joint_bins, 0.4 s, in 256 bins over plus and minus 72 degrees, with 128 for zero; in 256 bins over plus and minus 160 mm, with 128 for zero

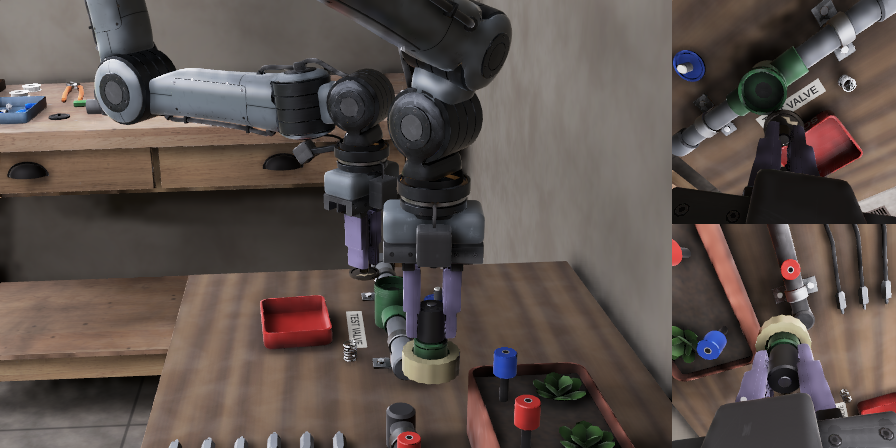R joints 71 45 -101 95 -66 -15 -125, 444 -254 149, 0 0 -100, -99 11 0, 27. L joints 4 -1 -33 93 7 -97 -20, 395 32 106, 0 0 -100, -72 -70 0, 11. Torso joints 648. Base. Camera 323 -1072 555, 3 94 -34, 100 -4 -2

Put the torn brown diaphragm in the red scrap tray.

128 128 128 128 128 128 128 46 113 138 118 138 131 136 136 19 128 128 128 128
